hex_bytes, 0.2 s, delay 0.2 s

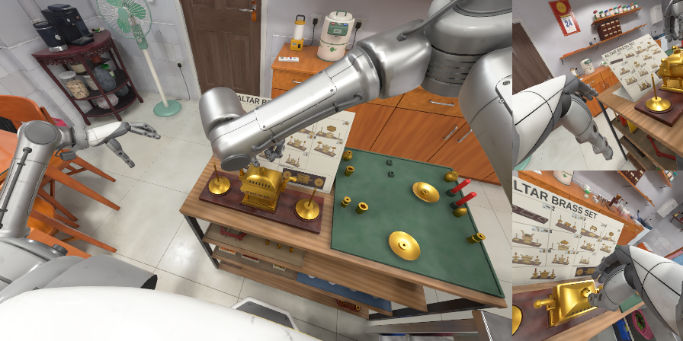R 21 423 385, -1 100 3, 84 -1 54, 30, tips 15 28 134, 26 74 135, 7 74 135, -10 44 72. L -372 475 473, 44 89 12, -55 38 -75, 104, tips 9 10 133, 25 -112 135, 6 -113 135, -11 -113 131. Base. Camera 652, 0 78 63, 100 0 0

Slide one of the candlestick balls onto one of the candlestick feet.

807808773800800800B0E8037F08008008148017FF812808800800800800800800800800800000800800800800800800800800800800800800800800800
